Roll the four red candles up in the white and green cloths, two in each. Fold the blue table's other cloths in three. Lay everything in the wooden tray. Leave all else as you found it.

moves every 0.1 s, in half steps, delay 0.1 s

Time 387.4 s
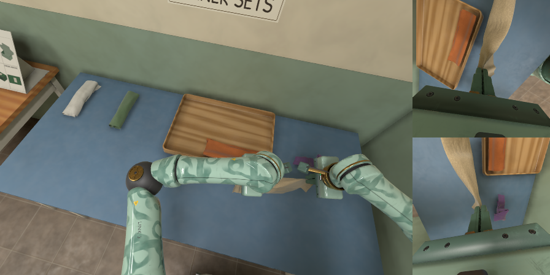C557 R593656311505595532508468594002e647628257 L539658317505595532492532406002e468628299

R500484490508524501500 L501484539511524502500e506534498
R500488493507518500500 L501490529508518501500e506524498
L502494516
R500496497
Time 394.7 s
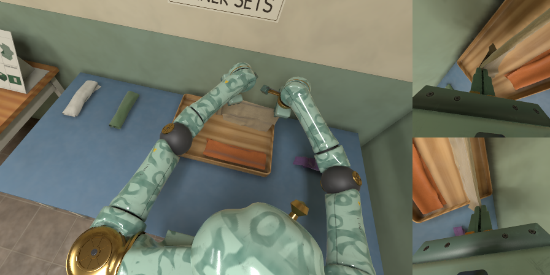C557 R582662392510589544520455587002e600632302 L527665404485589542529545415002e487624328

hold
hold
hold
hold
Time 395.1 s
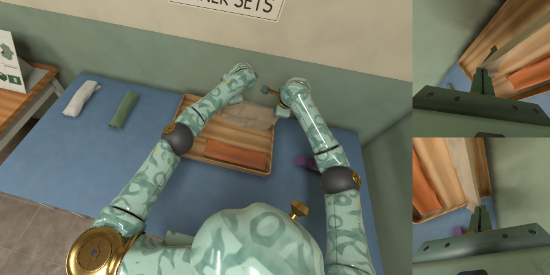C557 R582662392510589544520454587002e600633302 L527665404485589543529545416002e487625328

hold
hold
hold
hold
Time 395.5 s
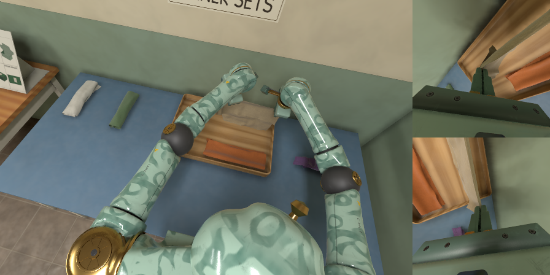C557 R582662392510589544520454587002e600633302 L527665404485589543529545416002e487625328

hold
hold
hold
hold
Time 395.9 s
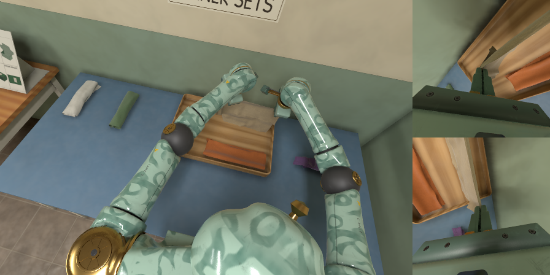C557 R582662392510589544520454587002e600633302 L527665404485589543529545416002e487625328

hold
hold
hold
hold
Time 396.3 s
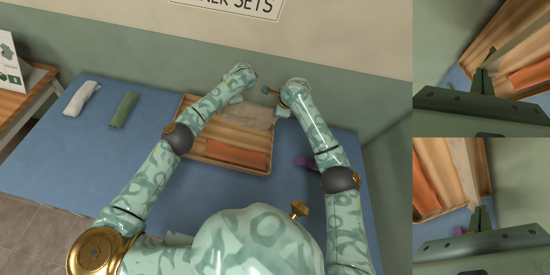C557 R582662392510589544520454587002e600633302 L527665404485589543529545416002e487625328

hold
hold
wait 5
R495500496498500501500 L496500495498502504500
R488502491 L491502492496506508500
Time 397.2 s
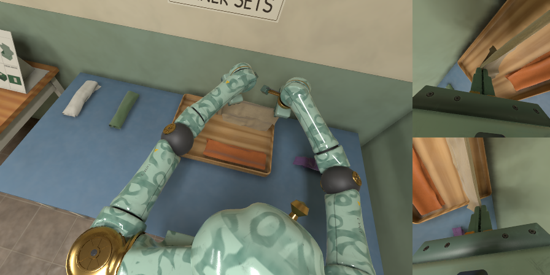C557 R582662392510589544520455587002e600633302 L527665404485589543529545416002e487625328

R483504487496500501500 L483504487494510512500
R478504484493500500500 L478506484492512516500
R475504483493500500500 L477506482490514517500
R475504483494500502500 L477506482490514517500
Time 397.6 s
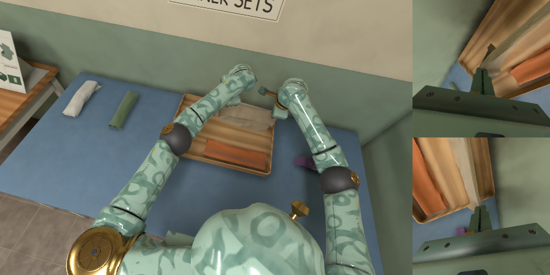C557 R578663389510591541520458588002e599633302 L523666402479590540518543411002e484627329

R475506483494500502500 L477506482490514517500
R475506483494500502500 L478506484490514517500
R475506483494500502500 L478506484490514517500
R478504484494500502500 L478506484490514517500
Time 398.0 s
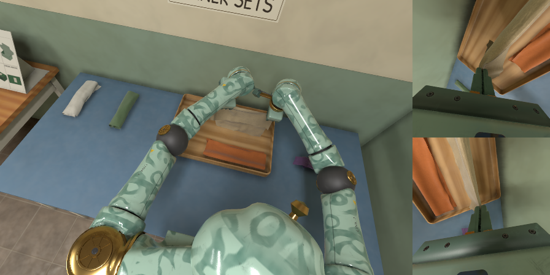C557 R573665386508593537521462590002e597634303 L519667398472589536503538407002e482629329

R482504486494500502500 L481504487491512514500
R486502491496500501500 L486502491493508510500
R491500494 L492500493
hold
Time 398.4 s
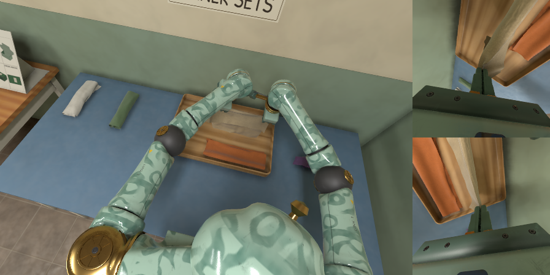C557 R570666384507594533521466592002e596634303 L515668396467588533492532406002e481630330

hold
hold
hold
hold
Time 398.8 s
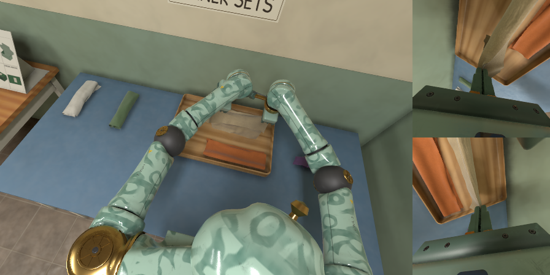C557 R569666383507594533521466592002e596634303 L515668396467588533492532406002e481631330

hold
hold
hold
hold
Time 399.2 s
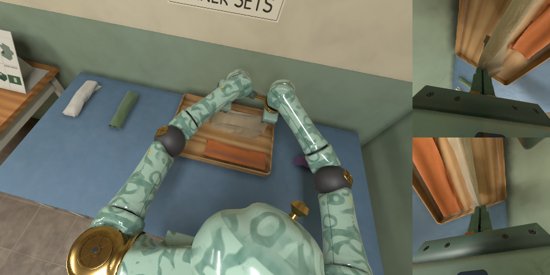C557 R569666383507594533521466592002e596634303 L515668396467588533492532406002e481631330

hold
hold
hold
hold
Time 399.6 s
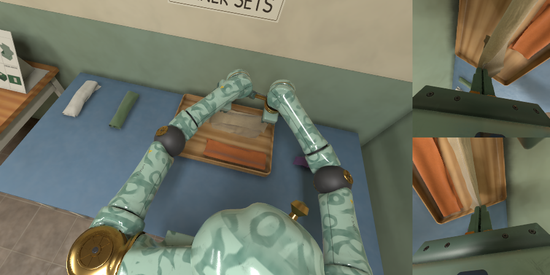C557 R569666383507594533521466592002e596634303 L515668396467588533492532406002e481631330

hold
R499504498 L500504500502504496500
R500512500502500499500 L498512501501508492500
R501518502 L497518502502510486500
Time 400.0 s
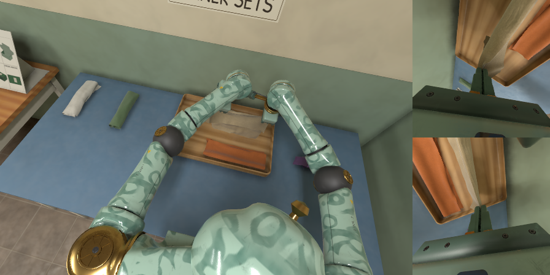C557 R570667384508594534521465591002e596635303 L515670396470589534491533406002e478632330

R501522502504500499500 L498520504503512480500
R504522502 L501520504505514479500
R505520504504500499500 L504520502503514480500
R509520506504500499500 L510518503503514480500
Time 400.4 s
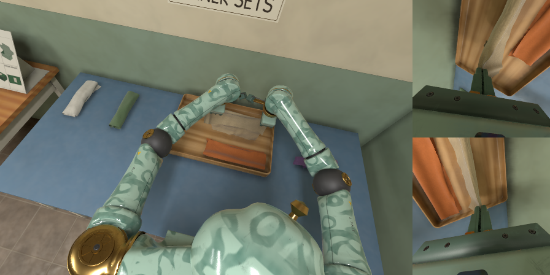C557 R570672384508593536521463591002e597638302 L515674397487591538487537408002e468639331

R515520507504500499500 L514518505501516482500
R520516507504500499500 L519516509503516483500
R523516508504500499500 L523514511504516485500
R523516508504500499500 L524514509503514488500
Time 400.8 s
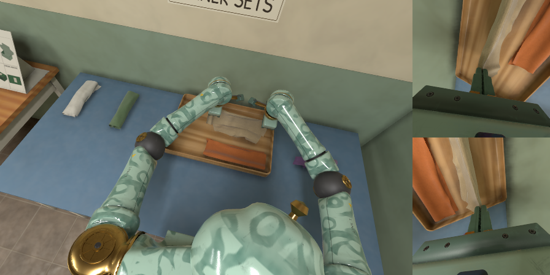C557 R574676386509592539521460589002e599640301 L519678399503592540482540410002e464643331

R524516509504500499500 L523514511503510490500
R521514512506500498500 L521516512505506494500
R519514513506500498500 L518516511506502495500
R519516513506500498500 L517516513506500498500
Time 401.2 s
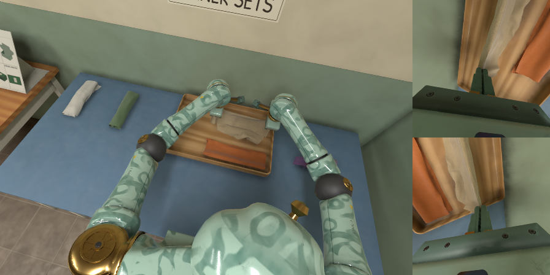C557 R579680389510590542520457588002e600642300 L524682402510590542479544412002e466644330

R518516511507500500500 L518514514507500500500
R515512511506500498500 L517512513
R509508508504500499500 L512508509504500499500
R504502505 L505502504
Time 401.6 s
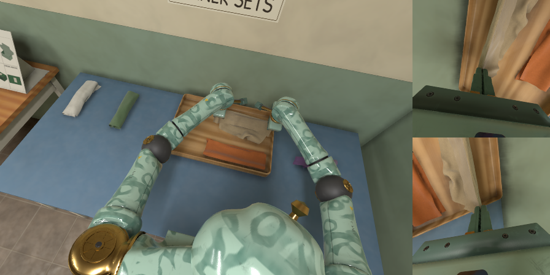C557 R582683392510588546520453586002e601643299 L527685404510588546480547414002e470644330

hold
hold
hold
hold
